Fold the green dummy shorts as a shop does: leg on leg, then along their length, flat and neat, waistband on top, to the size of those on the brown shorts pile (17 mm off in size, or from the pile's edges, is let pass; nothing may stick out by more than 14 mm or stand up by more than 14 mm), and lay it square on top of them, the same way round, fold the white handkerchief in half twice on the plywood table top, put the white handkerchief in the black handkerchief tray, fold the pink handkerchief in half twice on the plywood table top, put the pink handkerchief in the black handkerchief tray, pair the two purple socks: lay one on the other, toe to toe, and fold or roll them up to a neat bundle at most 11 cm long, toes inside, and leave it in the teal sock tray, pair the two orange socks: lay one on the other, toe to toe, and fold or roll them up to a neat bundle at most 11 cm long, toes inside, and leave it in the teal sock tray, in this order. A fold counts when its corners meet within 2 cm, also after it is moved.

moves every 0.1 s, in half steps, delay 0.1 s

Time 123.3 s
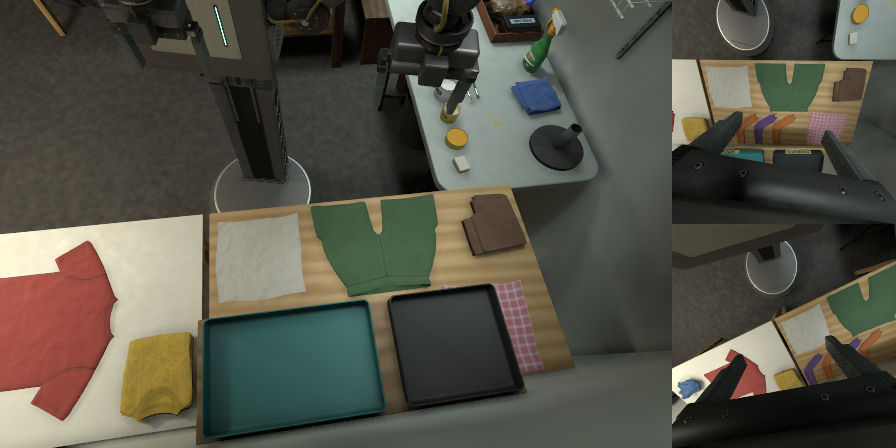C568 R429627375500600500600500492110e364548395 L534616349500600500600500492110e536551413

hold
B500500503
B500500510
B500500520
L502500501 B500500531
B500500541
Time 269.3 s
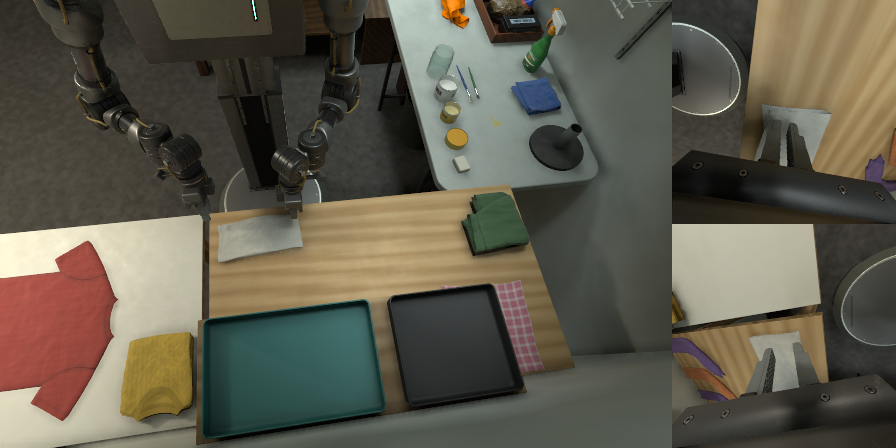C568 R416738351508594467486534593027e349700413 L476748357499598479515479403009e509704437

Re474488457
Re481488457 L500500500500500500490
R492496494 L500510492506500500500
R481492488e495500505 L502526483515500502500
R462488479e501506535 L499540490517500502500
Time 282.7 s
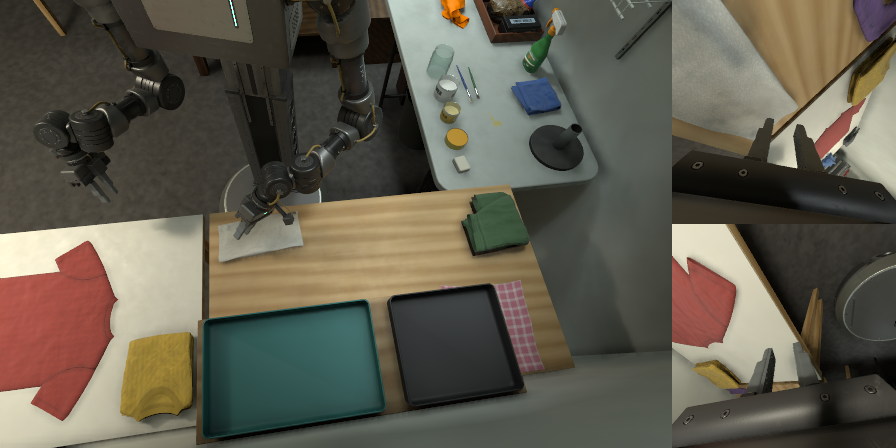C568 R347734361520591463517534592027e380704433 L440741337449576461456437436029e524700409

Le557464425
Le550462423
Le542460423
Le536456423
Le528454425
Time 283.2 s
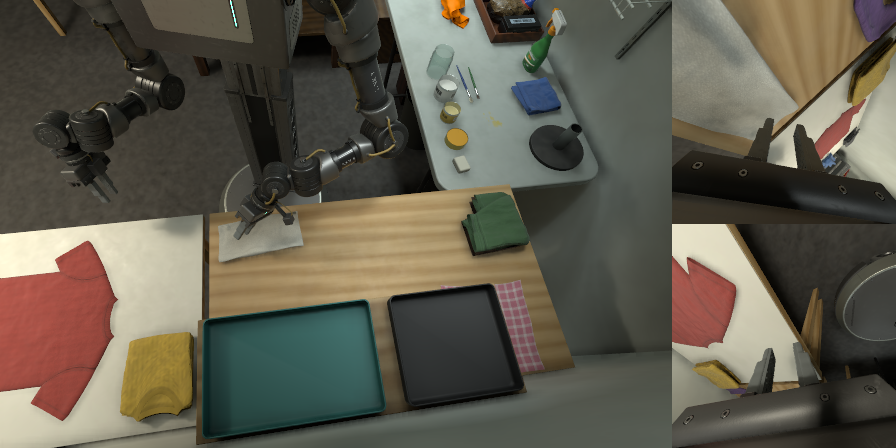C568 R347734361520591463517534592027e380704433 L440741337449576461456437435029e538691390

L500500502e520454427
Le514454426
Le508452426
Le502452427
Le494450429
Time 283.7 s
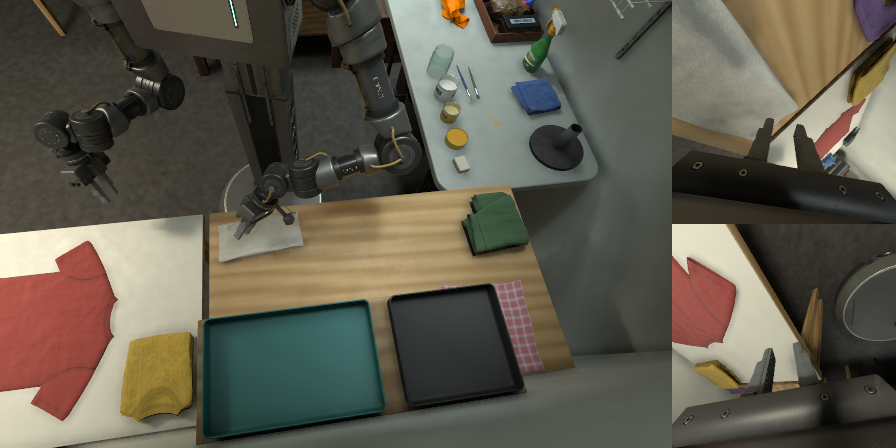C568 R347734361520591463517534592027e380704433 L440741338449576461456437435029e542680371

Le488450431
Le483450432
Le477450434
Le471448435
Le465446437
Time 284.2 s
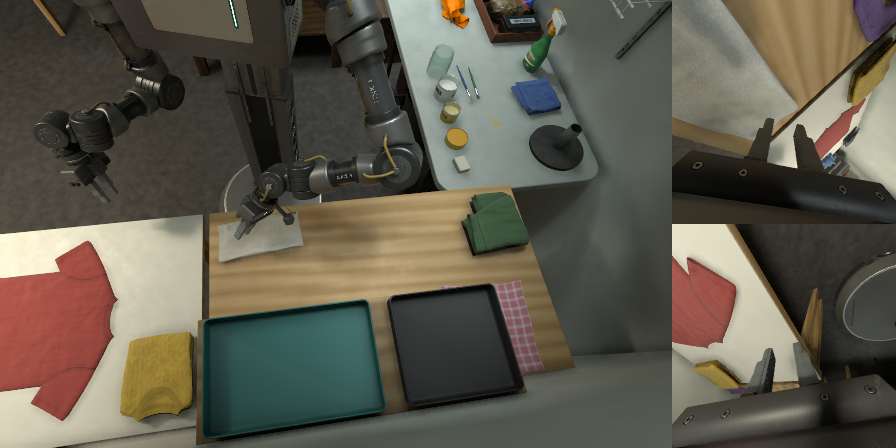C568 R347734361520591463517534592027e380704434 L440741338449576461456437435029e539667354

Le457446439
Le466458455
hold
hold
hold
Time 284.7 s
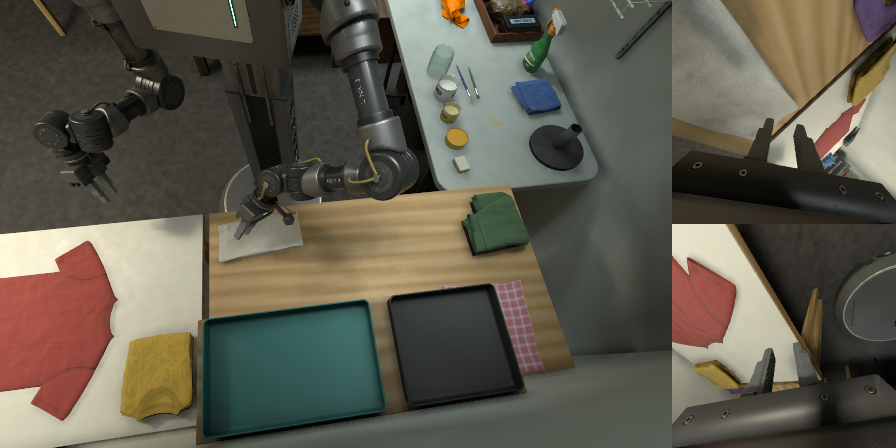C568 R347734361520591463517534592027e380703433 L440741337449576461456437435029e531657342

L499500504501506496500
L498500507503510487500
L494500508505516480500
L494500508506522474500
L491500506507526469500e433456455
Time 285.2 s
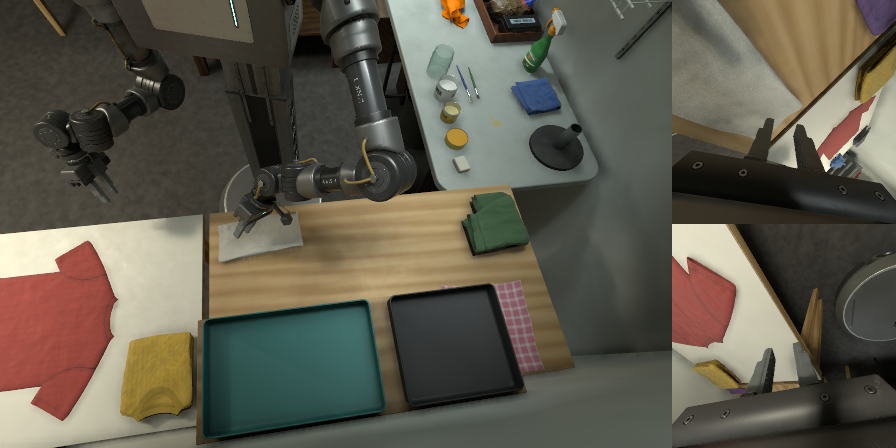C568 R347734361520591463517534592027e380703433 L440741339452581465448442437029e528654339

L491500506507526469500e421454456
L489502505507524469500e414458462
L486502503507524469500e412466471
L484502502507524469500
L484502500507524469500
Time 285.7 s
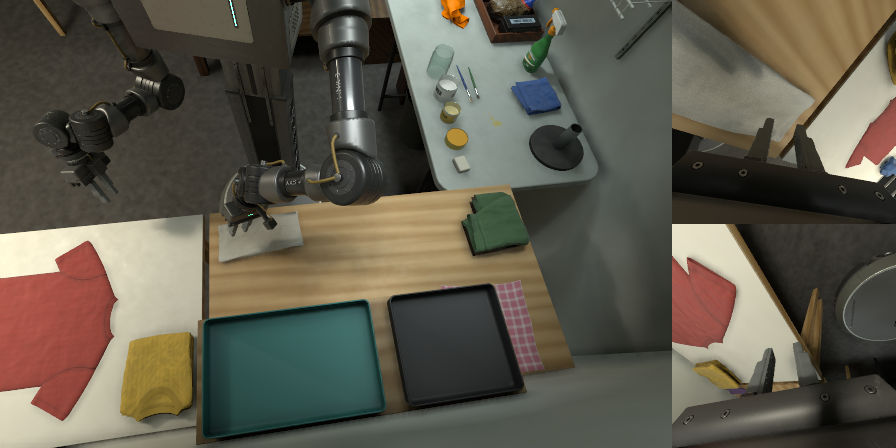C568 R347734361520591463517534592027e380704433 L437741340468592478423461449029e509644330

L482502501509524469500
L479502499507524469500
L477504498507524469500
L474506496507524469500
L468514496512520474500
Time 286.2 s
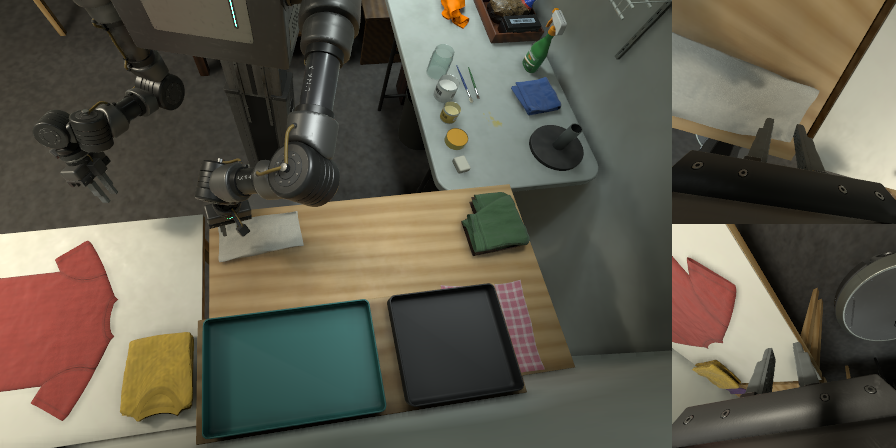C568 R347734361520591463517534592027e380704434 L432742340490599488407486466029e487638328

L464524495513514480500
L463536493515508488500
L467538492513504493500
L480526493508500498500
L491510498
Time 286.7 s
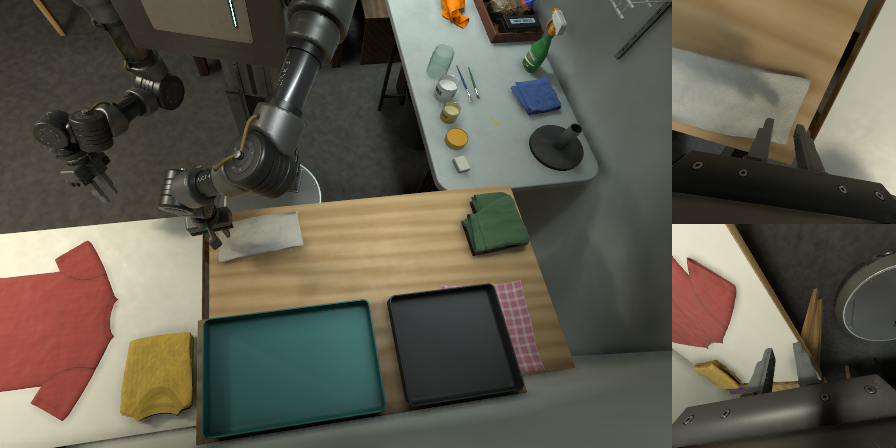C568 R347734361520591463517534592027e380704434 L424749338505600500403505477029e468642334

hold
hold
hold
L500522500e505528511
L500544500e505550521
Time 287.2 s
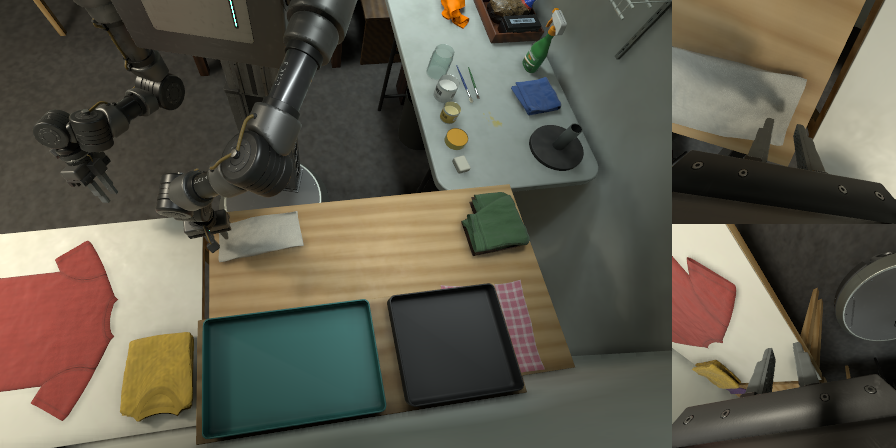C568 R347734361520591463517534592027e380704434 L423750338505600501403505476029e467643335

L502550501
L502536500
L500518500
L500506500500500500495
L500502502
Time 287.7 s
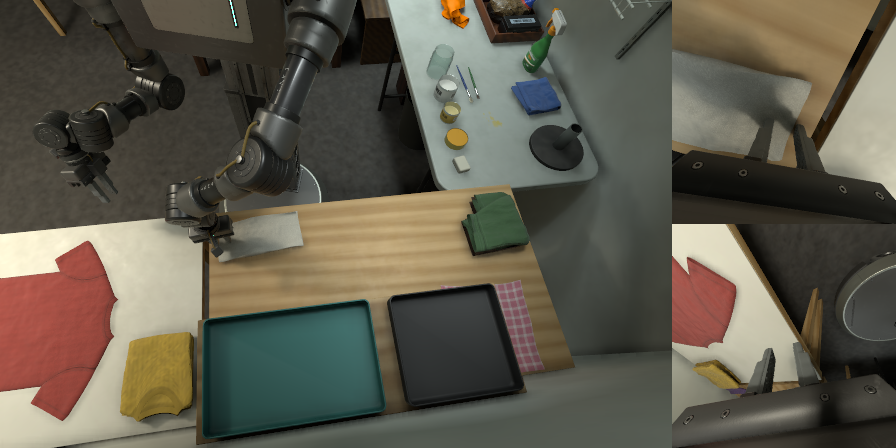C568 R347734361520591463517534592027e380703433 L423759338505600501403505476029e467651339

L505502503501500498495
L507502502501500496500
L507502502501500496496
L509502502501500496500
L507502502501500498495
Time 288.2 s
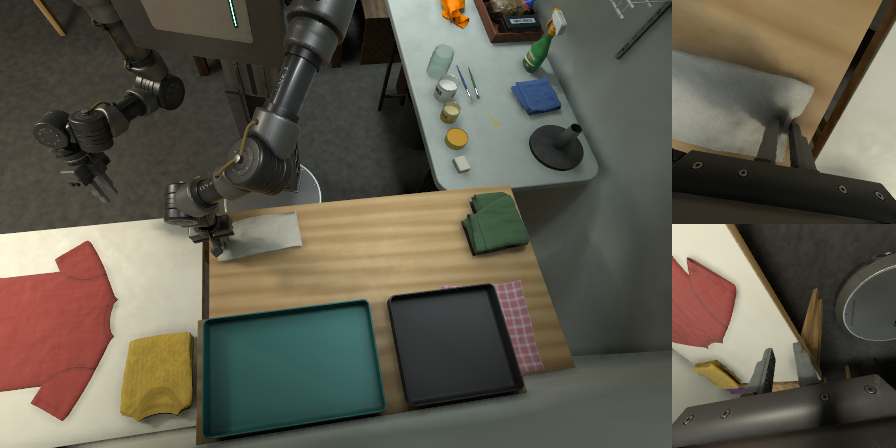C568 R347734361520591463517534592027e380703433 L423759338507600501403507476015e466651339

L509502502501500496500e501508504
L509502502501500496497
hold
L506502500501500498495
L506502500500500498495
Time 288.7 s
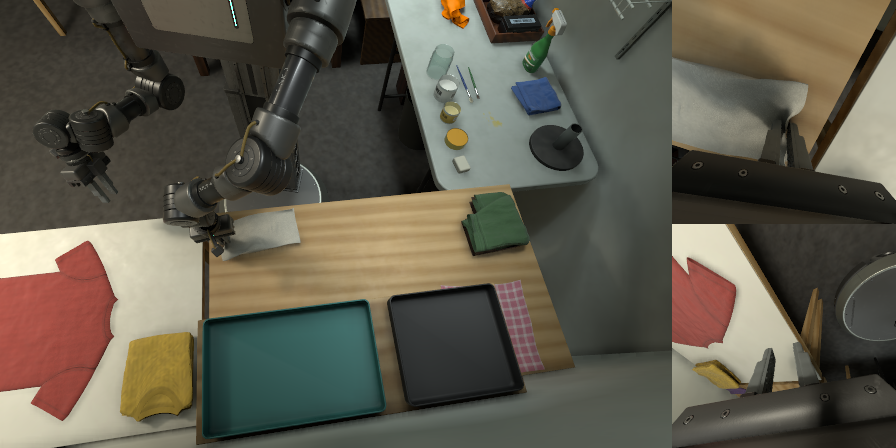C568 R347734361520591463517534592027e380704434 L425759339509600502403510477010e466652340

L506504500
hold
hold
hold
L506494500499500504500
